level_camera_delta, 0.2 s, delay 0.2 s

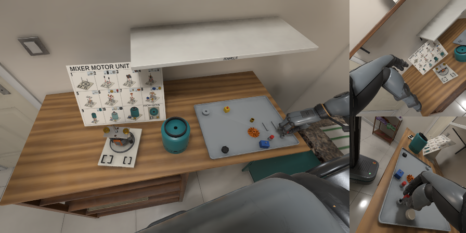R 524 629 378, 0 100 0, -99 0 11, 6, tips 17 37 124, 25 59 125, 6 60 124, -13 42 56. L -423 103 136, -1 100 0, -1 0 -100, 96, tips 17 13 122, 29 -106 123, 6 -107 125, -18 -107 121. Base. Head -20 54. Camera 1590, 0 80 59, 100 0 0

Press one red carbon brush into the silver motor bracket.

R442439508500509501494t502520493i499490496m500491496r500500500 L499500499 B500500500
